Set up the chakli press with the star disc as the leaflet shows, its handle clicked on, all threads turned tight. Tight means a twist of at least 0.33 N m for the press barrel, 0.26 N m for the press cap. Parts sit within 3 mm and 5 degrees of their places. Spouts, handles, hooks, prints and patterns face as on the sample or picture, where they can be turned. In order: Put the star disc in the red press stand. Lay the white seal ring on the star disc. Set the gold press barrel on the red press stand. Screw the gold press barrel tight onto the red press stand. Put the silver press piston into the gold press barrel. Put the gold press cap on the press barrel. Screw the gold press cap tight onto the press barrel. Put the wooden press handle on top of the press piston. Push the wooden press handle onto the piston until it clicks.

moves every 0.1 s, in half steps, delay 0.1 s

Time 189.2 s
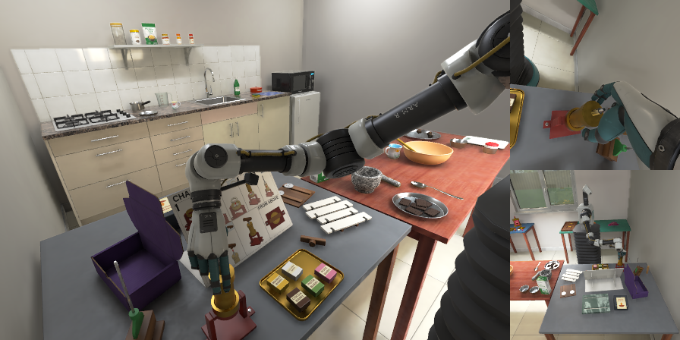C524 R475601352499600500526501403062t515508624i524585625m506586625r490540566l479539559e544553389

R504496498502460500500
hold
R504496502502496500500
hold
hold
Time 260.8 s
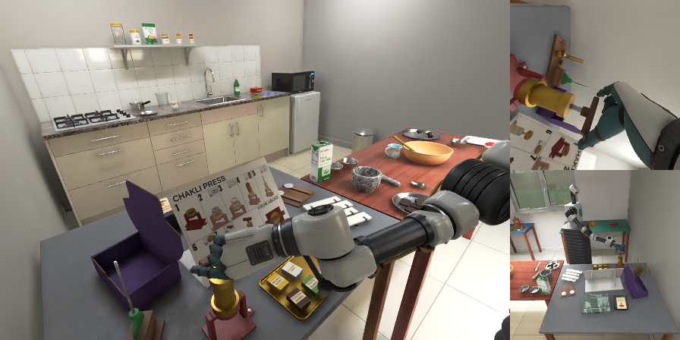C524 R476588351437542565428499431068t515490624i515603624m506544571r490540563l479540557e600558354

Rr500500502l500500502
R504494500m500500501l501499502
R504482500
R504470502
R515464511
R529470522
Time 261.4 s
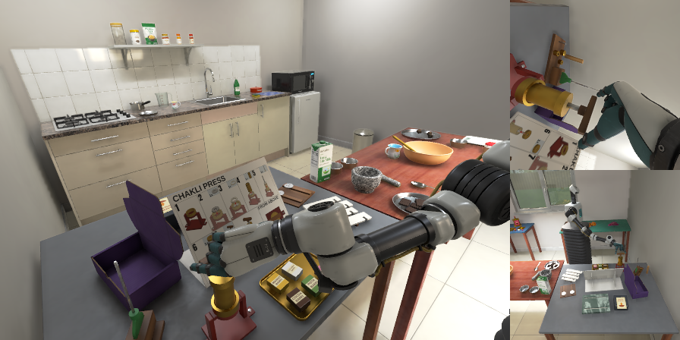C524 R476587351437542565428499431068t515491624i515603624m506544574r490540566l479539559e600559353

R544482538
R549490543
R542496540
R530496526
R517496511
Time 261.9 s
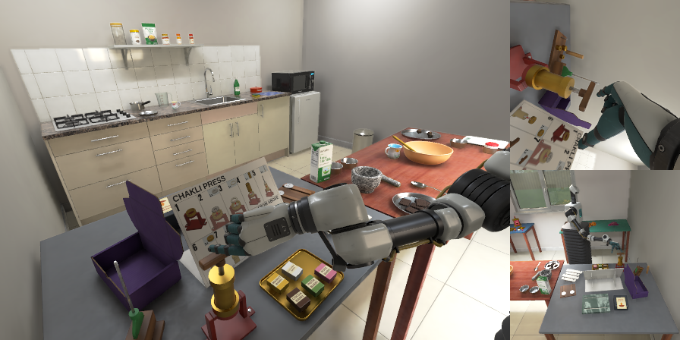C524 R485583359437542565428499431068t515491624i515603624m506544574r490540566l479539559e609567360

hold
hold
hold
R502496500
R502500502
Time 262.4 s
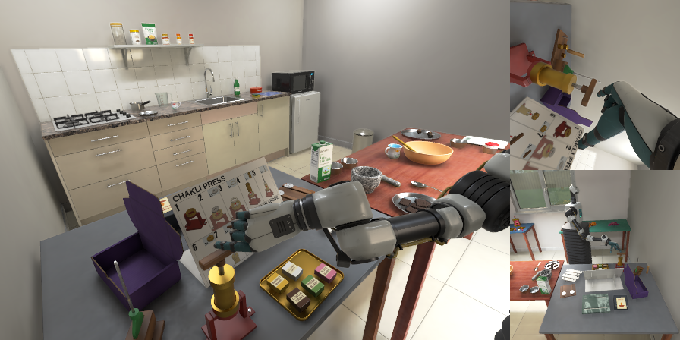C524 R487583360437542565428499431068t515491624i515603624m506544574r490540566l479539559e611568361

R502506502
R502510500
R502514500
R502514500
R502516500
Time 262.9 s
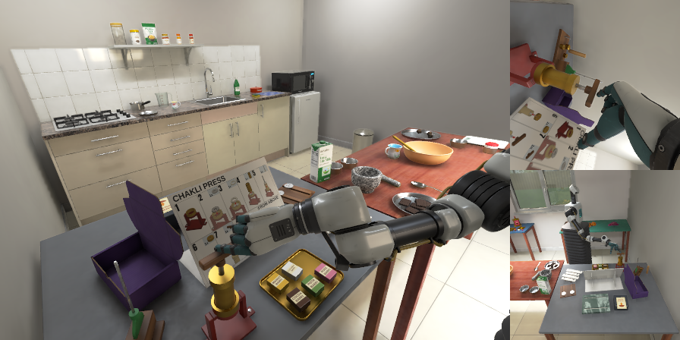C524 R487586361437542565428499431068t515491624i515603624m506544574r490540566l479539559e611568361

R502516500
R502520500i502499501
R502524500
R502526500i505498501
R502526502i507498502
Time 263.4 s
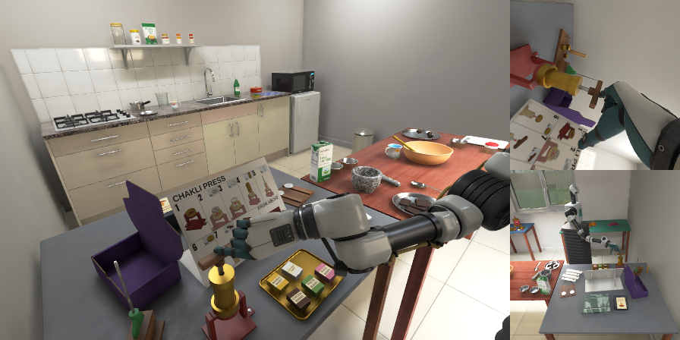C524 R486588361436541565428497431068t515491624i510603624m506544574r490540566l479539559e611568362

Ri508498502
Ri509499502
Ri510497502
Ri511496502
R502520500i511495503
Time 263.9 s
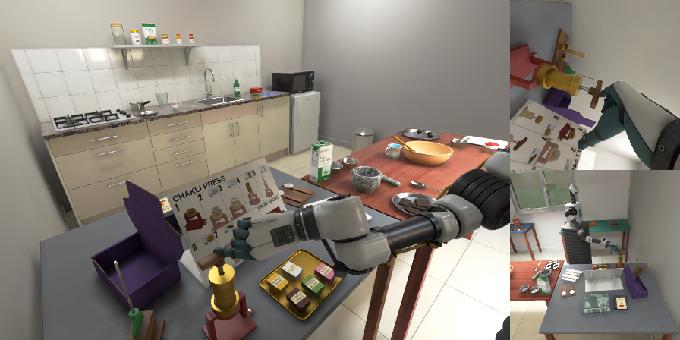C524 R486588361435541564428495431068t515491624i510605623m506544574r490540566l479539559e611569362

R502512500i512495503
R502504498i513494503
R504494498i513493503
R504488498
R506484498
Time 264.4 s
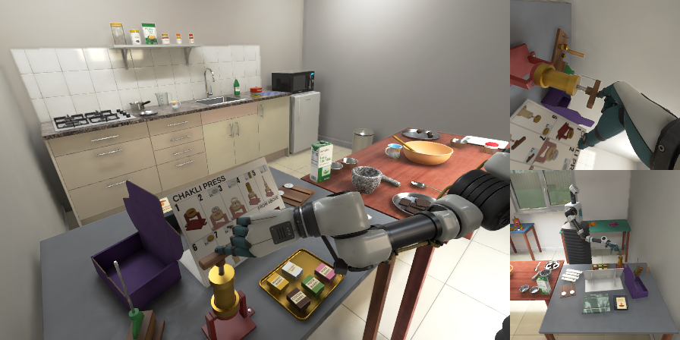C524 R486586361436541564428496431066t515491624i517600626m506544574r490540566l479539559e611569362

R504478496i507499501
R499476490
R489474481i503502499
R470480464i497505499
R455486451i493505498
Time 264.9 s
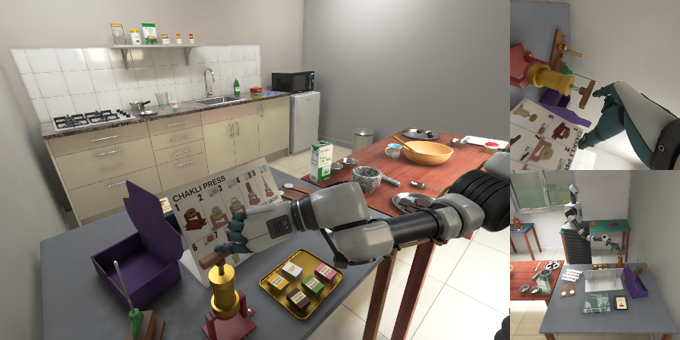C524 R485582359437542565427499431064t515491624i525597627m506544574r490540566l479539559e609567360

R457490452i493506498
R470492466i493504498
R487494483
hold
Ri500501500
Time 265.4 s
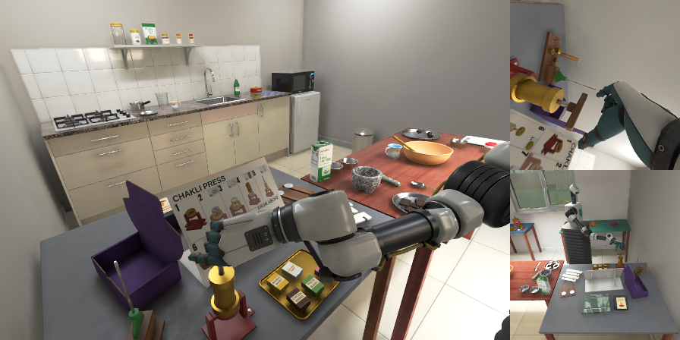C524 R476581351437542566427499431067t515491624i515602625m506544574r490540566l479539559e601559353

hold
hold
Rt500497499i500503499
Ri500503499
R502496500
hold
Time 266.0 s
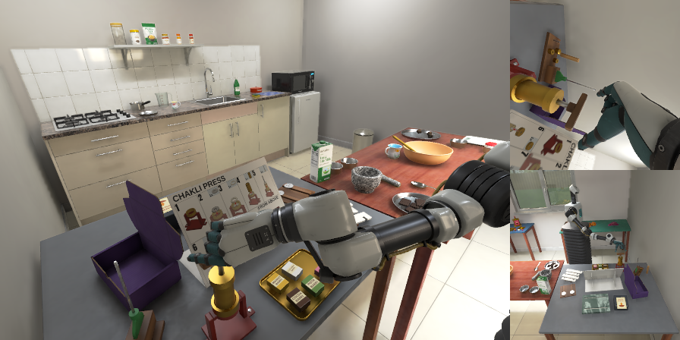C524 R476581351437542565428499431070t515489623i515605624m506544574r490540566l479539559e601559353

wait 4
R504500500
R504510500
R504520500
R502526500
R502526500
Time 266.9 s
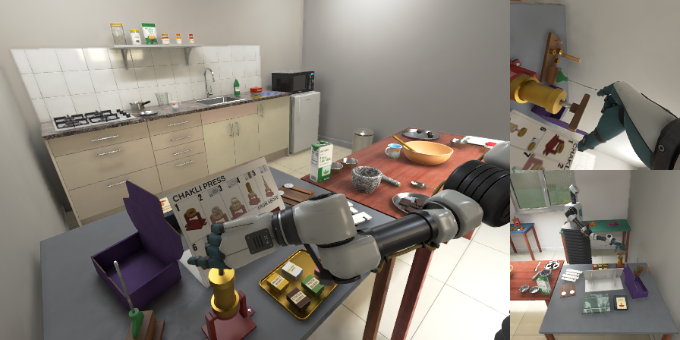C524 R477583351437542565427499431072t515488623i515606624m506544574r490540566l479539559e601559353

R502524500
R504516500
R504506500
hold
hold
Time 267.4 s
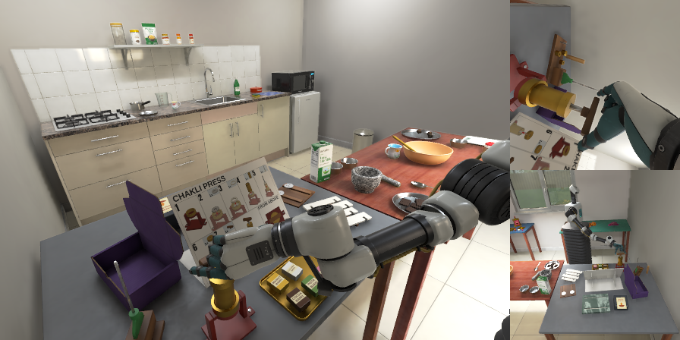C524 R476589351437542565427499431072t515488623i515606624m506544574r490540566l479539559e600558354

hold
Rt500510501i500496501
hold
Ri500496501
Rt500506500i500492500
Rt500507500
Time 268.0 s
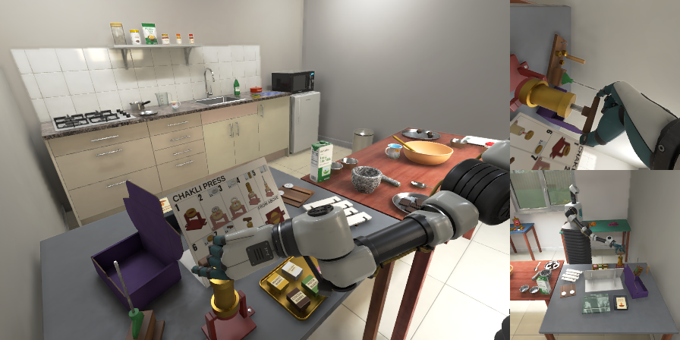C524 R476589351437542565428499431060t515498624i515601625m506544574r490540566l479539559e600558354

Rt500507500i500494500
Rt500507501i500496502
Rt501512501i500489503m500500497r500500497l500500498
Rt501516501i500483503
Rm500500497r500500497l501500497
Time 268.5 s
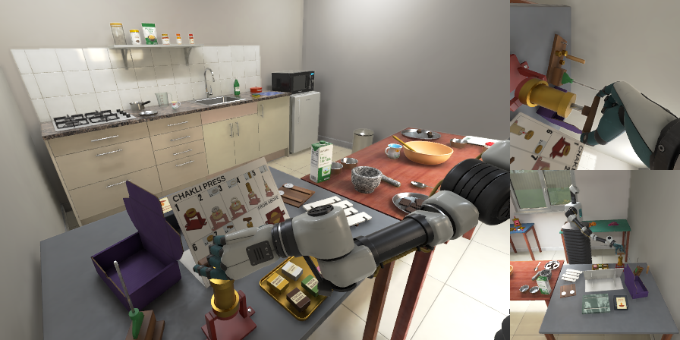C524 R476589351437542565428499431055t515500624i515597626m506544573r490540564l479539558e600558354

Rt500517501m500500497r500500497l501501497
Rm500500497r500500497
Rm500500497r500500497l500500498
Rm500500497r500500497l500500498
R502494500
R502490500t501517500m500500497r500501497l500501498
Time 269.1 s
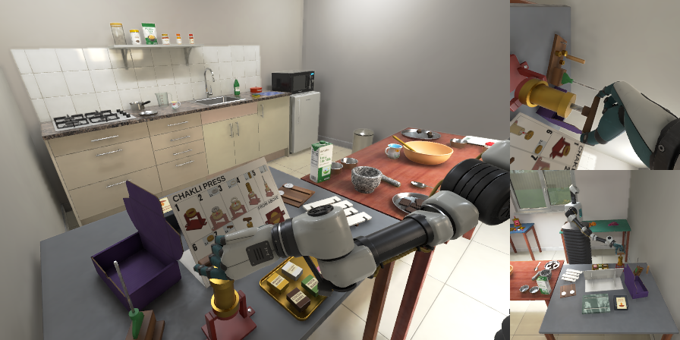C524 R476589351437542565428499431055t515500624i515596626m506544567r490540559l479540554e600558354

R502486500
R504486500m500500497l500501498
R504488498
Rm500501498r499501499l500501499
hold
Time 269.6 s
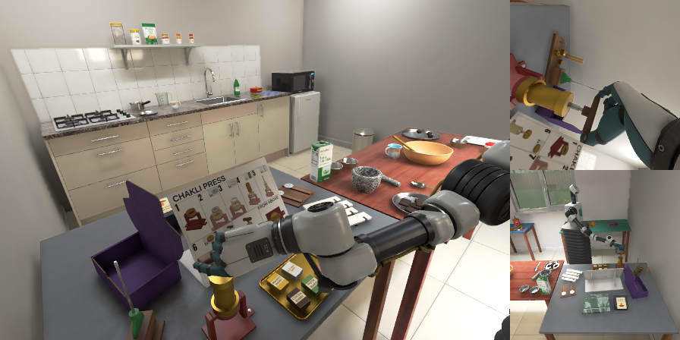C524 R476587351437542565428499431055t515500624i515596626m506544563r491541557l479541551e600559354

hold
Rr500502499
R504486500500502500500
R504470500500506500500
R502464498500510500500
R502472496500512500500
R502492496502510500500
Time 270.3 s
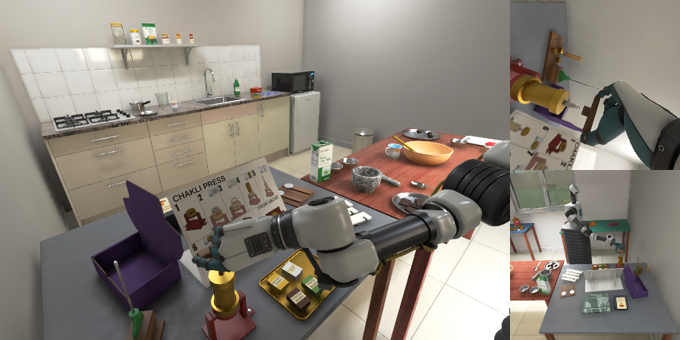C524 R476583351439542567425499434055t515500624i515596626m506545563r490543556l478542551e600558352

R502512498
R502522500
R504520500
R504514500
R504512500
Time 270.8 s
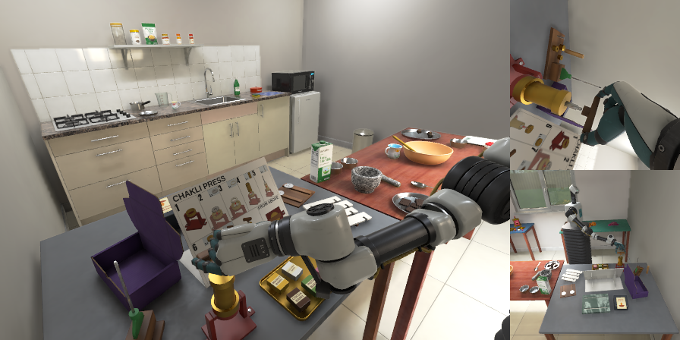C524 R476586351443542570422499437055t515500624i515596626m506545563r490543556l478542551e598556351

R502506500
R502500498
hold
hold
hold
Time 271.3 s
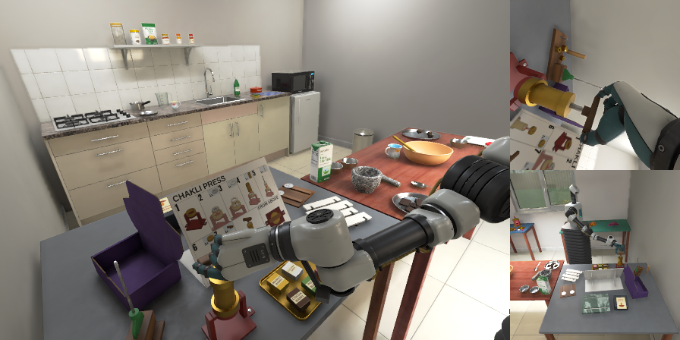C524 R476588351443542570422499437055t515500624i515596626m506545563r490543556l478542551e598556352

Rt500509501i501493501
Rt499500500i500499500
Rt500498500i500502500
Rt500496500i499504500
Rt501491500i500506499m500499503r500499502l500499501
Ri500506498m500499507r500496503l500499503
Rt500496500i500501500m500499509r500499505
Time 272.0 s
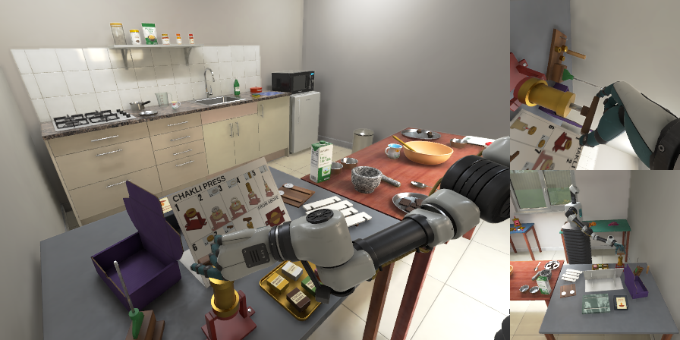C524 R476588351443542570422499437063t515495624i515601625m506545563r490543556l478541551e598556352

Rr500499504l501498506
Rm500500505r500500507l500500503
Rr500499505l500500503
R504488500m500500502r500500504l500500502
R504474500r500500502l501499503
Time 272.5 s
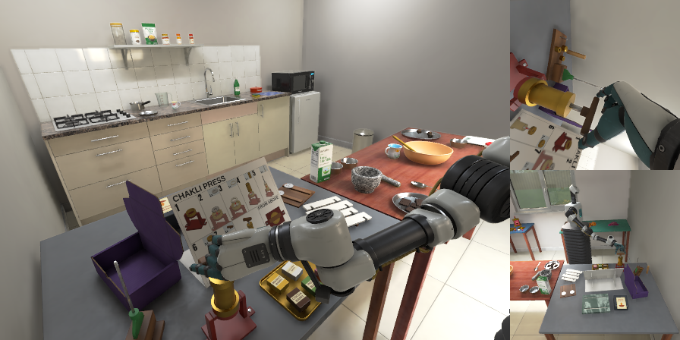C524 R476588351443542570422499437067t515491624i515602625m506543573r490540564l478540557e598556352

R512466505
R525466517
R544478532
R557486543
R552498539
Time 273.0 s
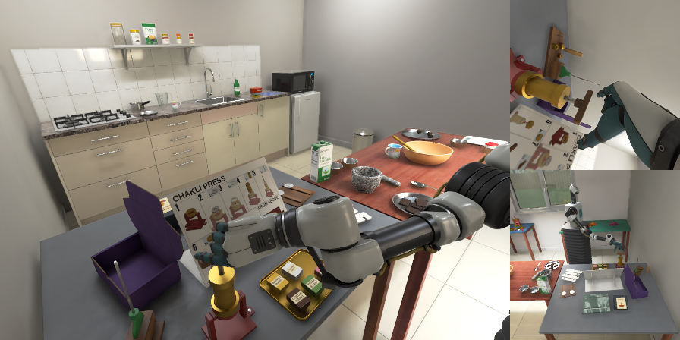C524 R480583354442542570423499437067t515491624i515602625m506543574r490540566l479539560e603561354

R536504526
R517510513
R506516504
R500518500
R500516498
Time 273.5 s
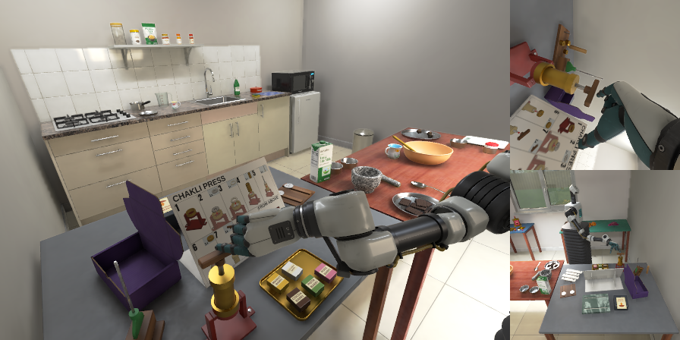C524 R488585360442542570422499437067t515491624i515602625m506543574r490540566l479539560e610568359

R502510500
R504508500500500500500i502501500
hold
R502504500i504500500
Ri504499501
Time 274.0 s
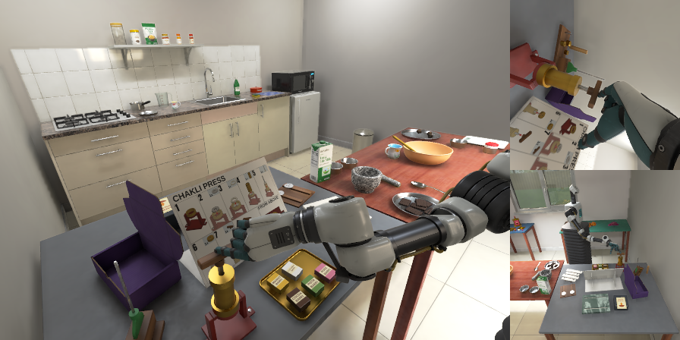C524 R487587360442541570423498437068t515491624i513603624m506543574r490540566l479539560e610568359

R502504500i505499501
R502508500
R502514500i505499501
R502518502i505499501
R500522502i506499501
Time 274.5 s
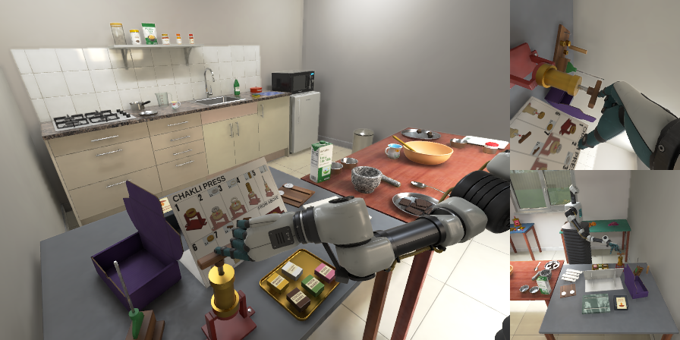C524 R487587360441541570423497437067t515491624i513603624m506543574r490540566l479539560e610568359

R500526502i507498501
R500528502
R500532502i509498502
R500534504i510499502
R500534504i512499502
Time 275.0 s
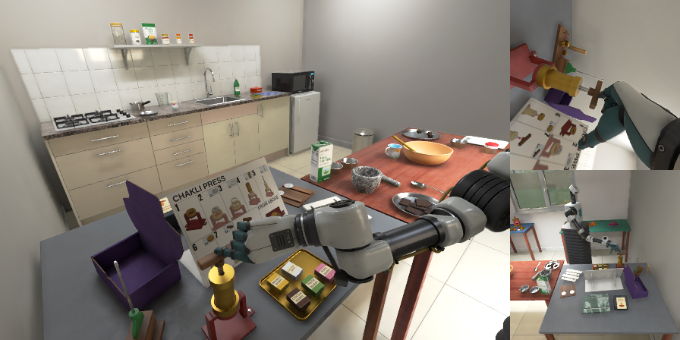C524 R487588360440540569423495436067t515491624i510602624m506543574r490540566l479539560e610568360

Ri513498502
hold
Ri514496503
Ri515495503
Ri516495503
Ri517495503
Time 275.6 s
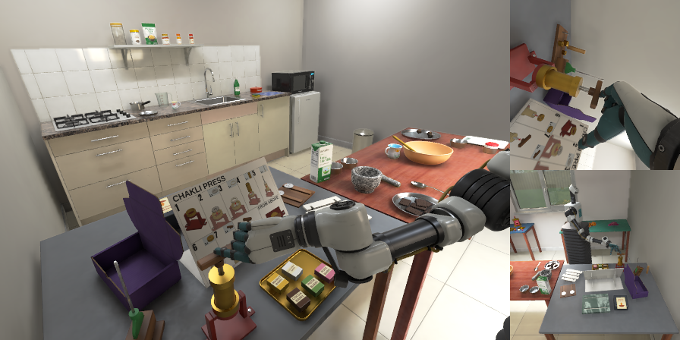C524 R487589360440540569423493436068t515491624i511604624m506543574r490540566l479539560e610568360

Ri517494503
Ri518494503
Ri518494503
Ri519493503
hold
Ri520493503
R500532504
R500524504i520492503
R502516502
R504506500505504488500
R504498500
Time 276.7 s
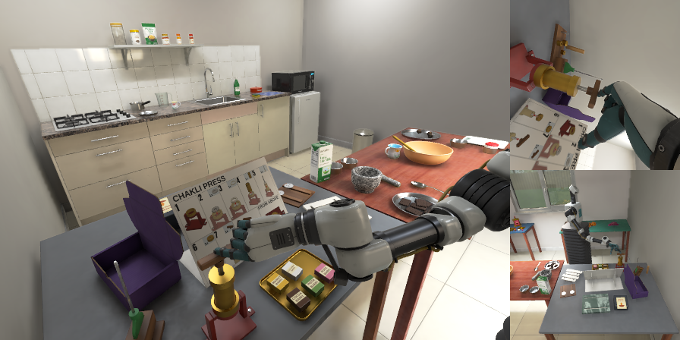C524 R487587360440540569423494436067t515491624i516603625m506543574r490540566l479539560e610568360

R506490498505504490500
R506484496i510492502
R497480488i506493502
R483478479i502495501
R466482466i499498500
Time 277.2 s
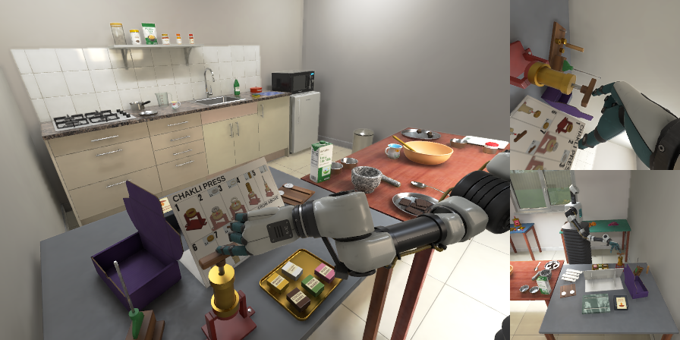C524 R486583359443541571422497438064t515491624i528597627m506543574r490540566l479539560e609567358

R453486457i495502499
R458492458i490508497
R468494470i490510497
R485496485
Ri496506498
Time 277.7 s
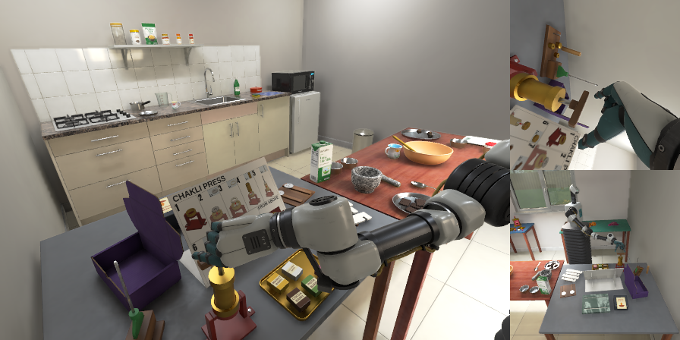C524 R476581351443541571421499438065t515491624i518599626m506543574r490540566l479539560e599557351

hold
hold
Rt500497499i500503499
hold
hold
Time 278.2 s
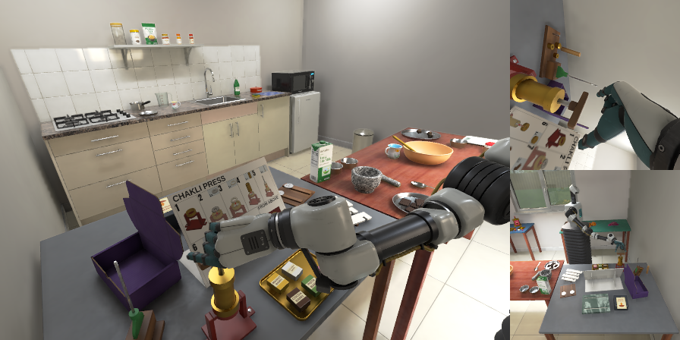C524 R476581351443542571422499438069t515489623i515604624m506543574r490540566l479539560e598556351

hold
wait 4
R504500498
R504508498
R504516498
R502522500
